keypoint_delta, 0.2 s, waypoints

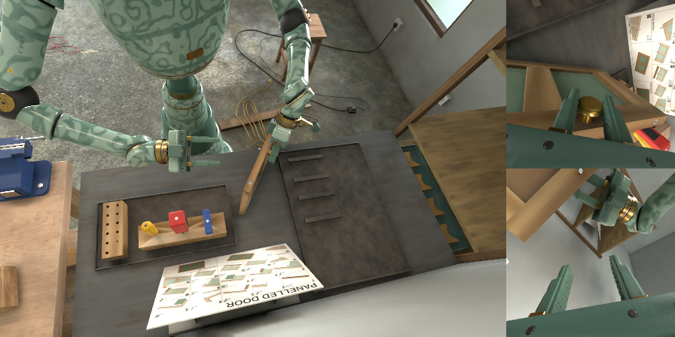R -34 639 348, 99 -16 -3, -5 -45 89, 50. L 146 728 393, -15 91 -40, -34 -42 -84, 30. Base. Camera 961, 10 90 43, 99 -11 0

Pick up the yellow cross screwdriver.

R472478454507493530494530541 L500500500510512525490487476 B500500500
